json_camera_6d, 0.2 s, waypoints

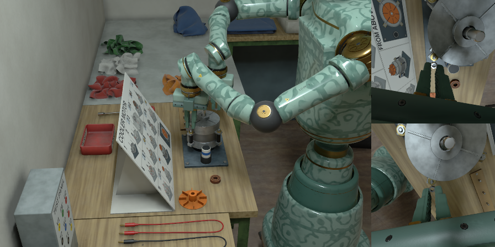R 110 -63 1617, 2 85 53, -98 -10 18, 9. L 17 2 1513, -1 85 53, 98 11 -17, 9. Base. Camera 946, -1 -85 -53
{"right": {"position": [0.110, -0.063, 1.617], "rotation": [-0.208, 0.518, -0.830, -0.978, -0.096, 0.184], "gripper": 0.009}, "left": {"position": [0.017, 0.002, 1.513], "rotation": [0.206, -0.520, 0.829, 0.979, 0.114, -0.172], "gripper": 0.009}, "base": [0.000, 0.000, 0.000]}

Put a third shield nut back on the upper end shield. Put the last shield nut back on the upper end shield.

{"right": {"position": [0.109, -0.055, 1.617], "rotation": [-0.208, 0.516, -0.831, -0.978, -0.098, 0.184], "gripper": 0.006}, "left": {"position": [0.017, 0.005, 1.521], "rotation": [0.206, -0.523, 0.827, 0.979, 0.116, -0.170], "gripper": 0.007}, "base": [0.000, 0.000, 0.000]}
